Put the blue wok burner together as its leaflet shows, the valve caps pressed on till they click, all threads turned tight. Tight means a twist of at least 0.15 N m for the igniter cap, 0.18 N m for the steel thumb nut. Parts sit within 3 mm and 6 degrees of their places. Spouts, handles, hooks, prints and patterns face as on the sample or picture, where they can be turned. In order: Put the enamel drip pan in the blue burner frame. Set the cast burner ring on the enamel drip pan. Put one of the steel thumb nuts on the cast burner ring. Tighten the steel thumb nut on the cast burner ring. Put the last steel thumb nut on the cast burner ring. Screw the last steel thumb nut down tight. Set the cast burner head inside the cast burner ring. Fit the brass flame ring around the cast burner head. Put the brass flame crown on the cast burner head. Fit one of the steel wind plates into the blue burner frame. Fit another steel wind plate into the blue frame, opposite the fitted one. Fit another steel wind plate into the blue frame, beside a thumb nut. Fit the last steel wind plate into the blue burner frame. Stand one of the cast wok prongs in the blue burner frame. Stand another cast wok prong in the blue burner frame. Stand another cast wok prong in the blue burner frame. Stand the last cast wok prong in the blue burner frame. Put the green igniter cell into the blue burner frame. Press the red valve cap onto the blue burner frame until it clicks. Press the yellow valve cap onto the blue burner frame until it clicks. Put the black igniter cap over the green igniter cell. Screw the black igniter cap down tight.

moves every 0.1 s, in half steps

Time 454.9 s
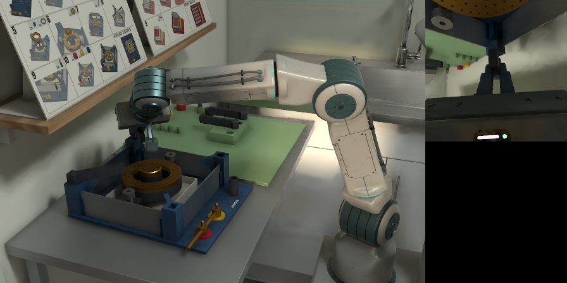C525 R453621523474567569406500465010e556581478

hold
hold
R502504501
R502508501501500498500e497504491
R500512500
R501514498
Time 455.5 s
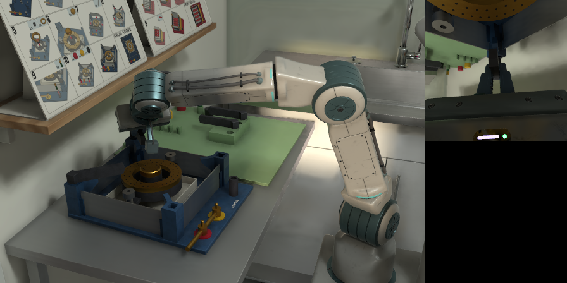C525 R453624523475567569406501465010e556582477

R503522499
R501528498
R500524500
R500516500
R500506500
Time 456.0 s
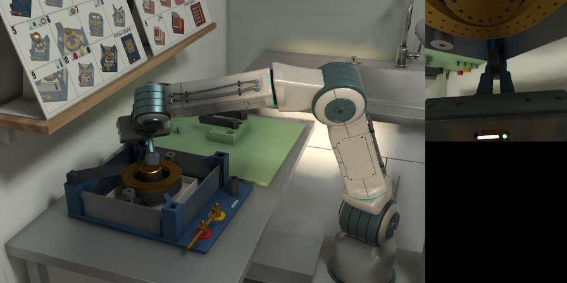C525 R453630523474567569406501465010e556582476

hold
hold
R502500501500500500514
hold
hold
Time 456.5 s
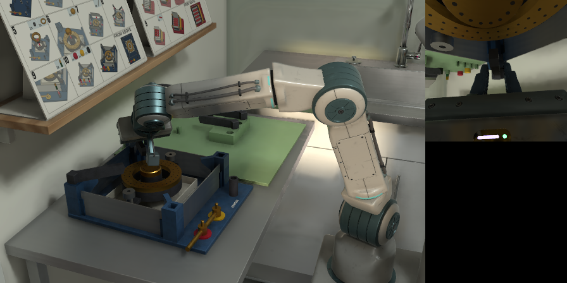C525 R453630523474567570406501465024e556582476

hold
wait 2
R500478500
R503458503498500499500
R519456519492490498500
R540468538489480496500
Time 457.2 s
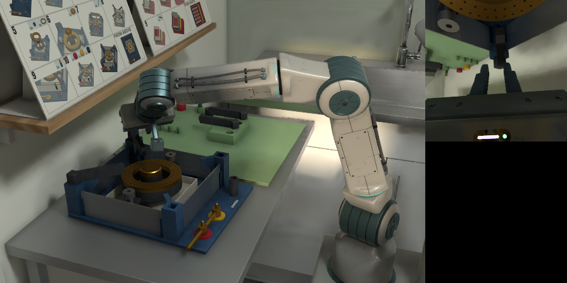C525 R456623526472570566408501460024e559580480

R557480558483476493500
R563496566480474490509
R564508575479474487500
R563512579480476485500
R561514580481478486500
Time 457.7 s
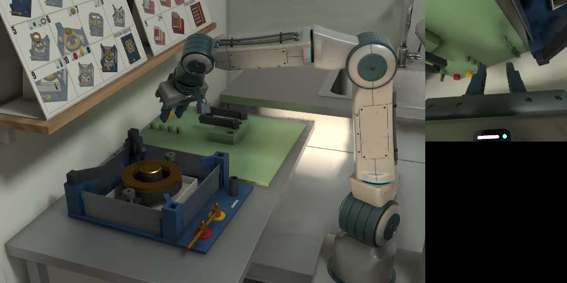C525 R472623545467583545420501440033e577573501

R561516580481478486500
R563518581480478483500
R561518580481478481500
R563516581483478482500
R563518581483478480500
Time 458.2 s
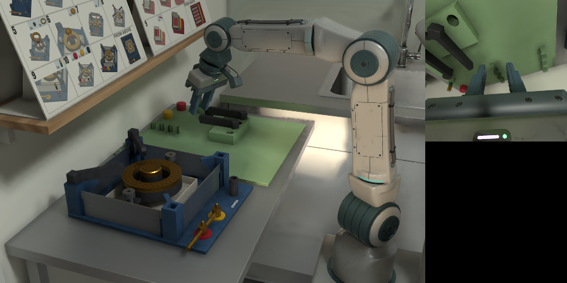C525 R489627567474594523434500425033e579573506

R562518583484478478500
R560520582484476478500
R561520580486476479500
R559520578486476479500
R554520568488478479500
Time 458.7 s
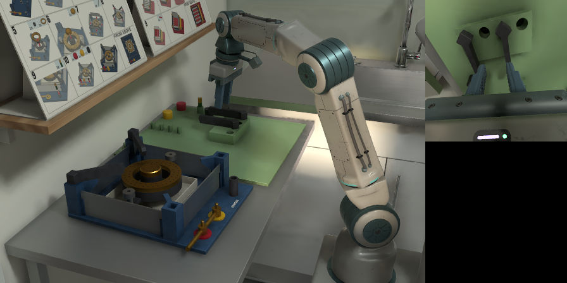C525 R505633589490599505452500412033e557578509

R543520556489480482500e442528545
R530514537492486487500
R519510525495490490500
R511504512
hold
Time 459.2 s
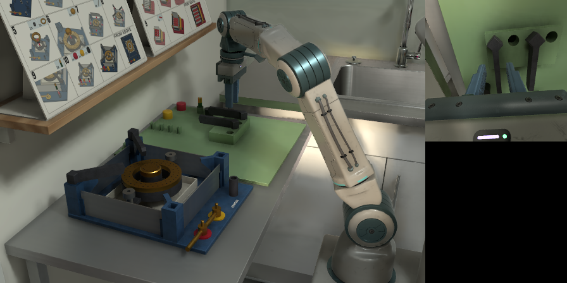C525 R511636596499600499461498408033e547583517

hold
R500500500
hold
hold
R498500499501500498500
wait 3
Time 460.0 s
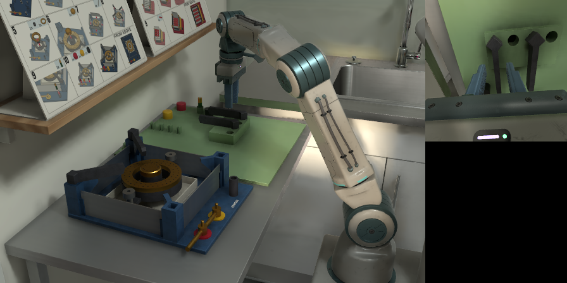C525 R511636596500600499461499408033e547583517

R501510498
R501522498
R501532498
R500536500
R500528500
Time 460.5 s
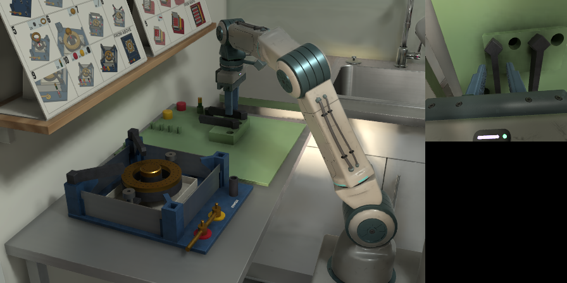C525 R511642596500600499461499408033e547583516

R500518500
hold
hold
hold
R502500501500500500467
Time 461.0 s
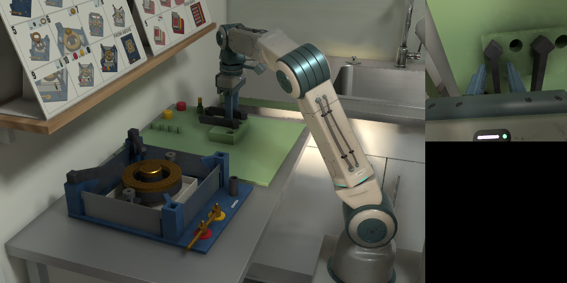C525 R511644596500600499461499408033e546583516

hold
hold
hold
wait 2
R500488500
R500474500
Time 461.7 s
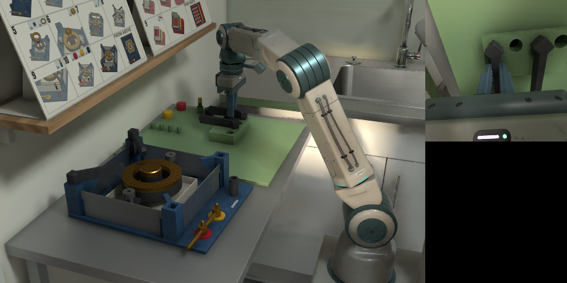C525 R511643596500600499461499408010e547583516

R500460500
R499450496502498501500
R496444473500490500500
R492444447500482500500e531484470
R485452422500478500500e546476456
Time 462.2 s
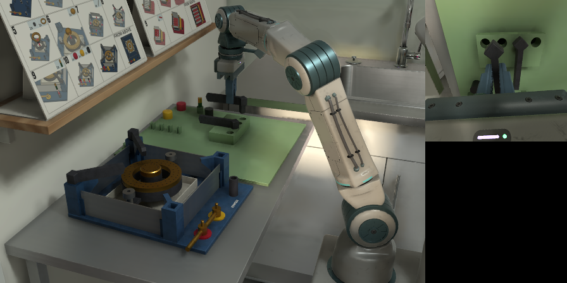C525 R509630588500600500469500405010e551581514

R482462404500476500500e561472454
R480474397500476500500
R479480395498476499500
R477484394498476499500
R477486394497476501500
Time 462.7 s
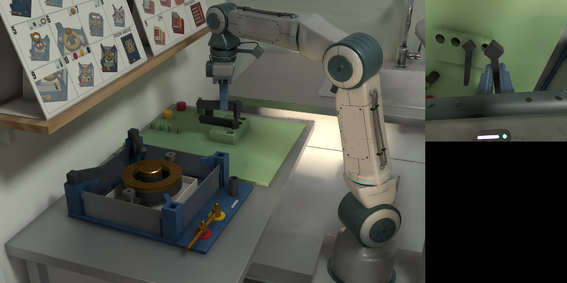C525 R504624560501600500492500400010e570575505

R477488394499476502500
R479488395500476500500
R477490394500476500500
R477490394498476499500
R477492394498476499500
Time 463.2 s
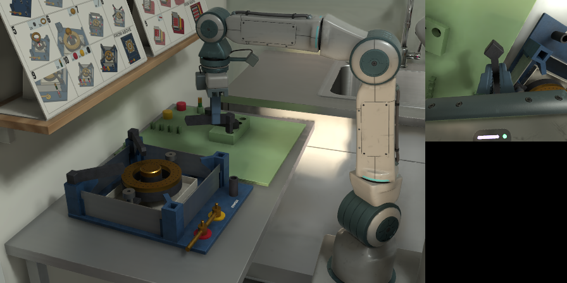C525 R498622531501600500514500401010e582573506

R476494396500476500500
R480496405500476500500
R482500419500478500500
R486504439498482499500
R491506457498486499500
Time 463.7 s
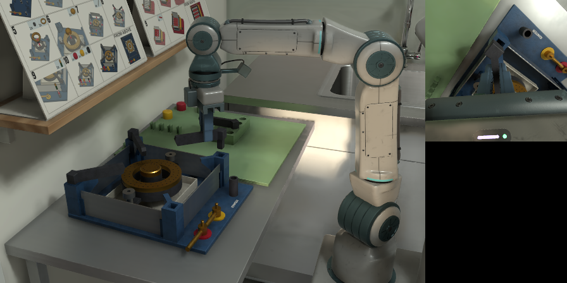C525 R494622510501600500533499406010e581573504

R496504480500492500500
hold
hold
hold
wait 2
R502504501
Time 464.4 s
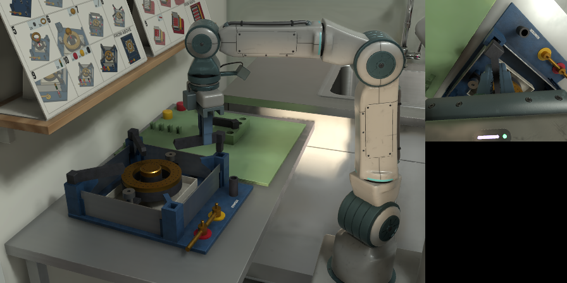C525 R493623508501600500535500406010e581573503

R502510501
R502512501498500499500
R500514500
R500522500
R500528500
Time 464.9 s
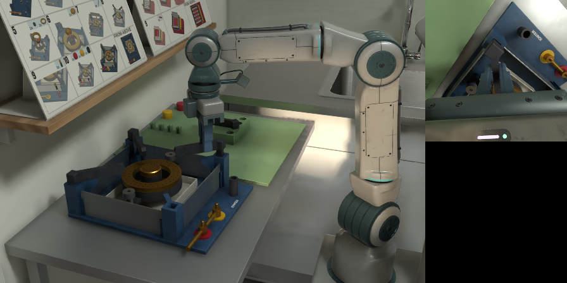C525 R494628508502600499535499406010e581573503

R500524500
R500516500
hold
hold
R500502500500500500514
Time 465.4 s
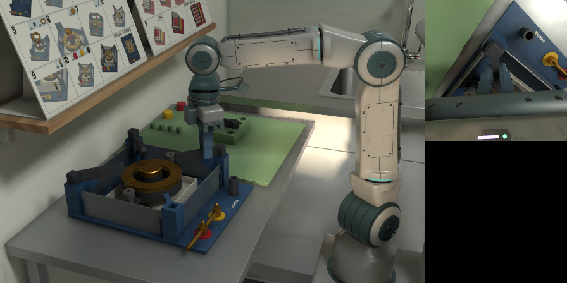C525 R494632508501600499535499406013e581573503

hold
hold
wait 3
R502478501
R503456505500502500500
R506448527500512500500
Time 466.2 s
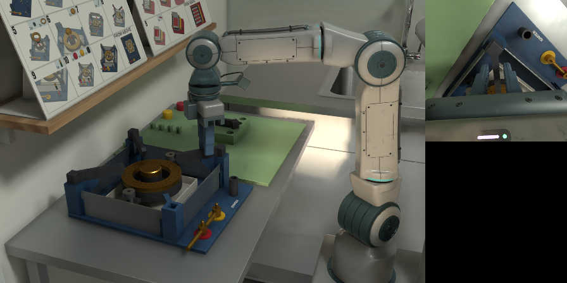C525 R494627508501600499535499406024e581573504

R511454552500522500500
R515474578498528499500
R516496595498530499500
R514512601500528500500
R515518599502526501509
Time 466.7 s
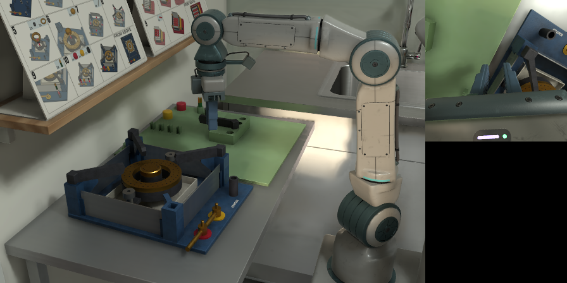C525 R497622529501600498511498401024e581573505

R515522599502528501500
R516522602502528501500
R516522602500526500500e454506492
R515524599500526500500
R512524596502526501500
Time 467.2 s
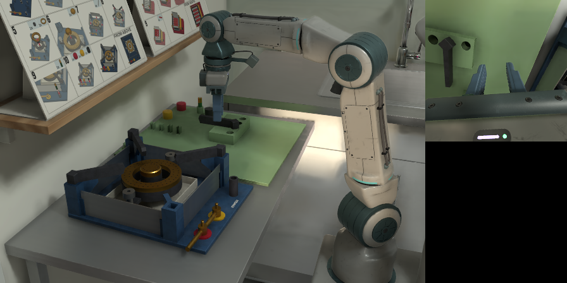C525 R501628556500600498486498401033e570574504

R515524599502528501500
R514524588503526499500
R512524575503524499500
R508520555502518501500
R504514535502514501500
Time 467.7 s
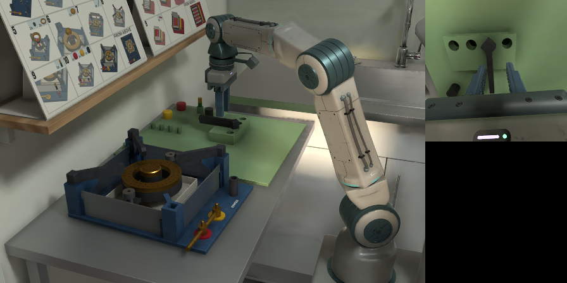C525 R504634577501600499465499406033e556579508

R501506515
R501502504500502500500
hold
hold
R500510500
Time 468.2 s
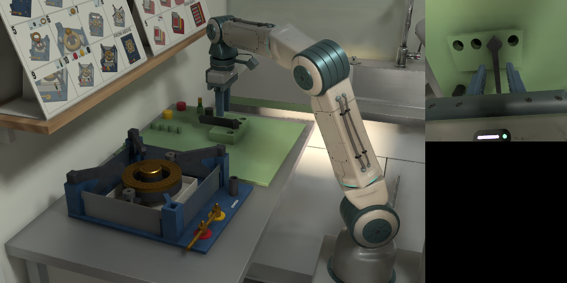C525 R504635580500600499461499408033e554579508

R501522498
R501534498
R500536500
R499528502
R500516500
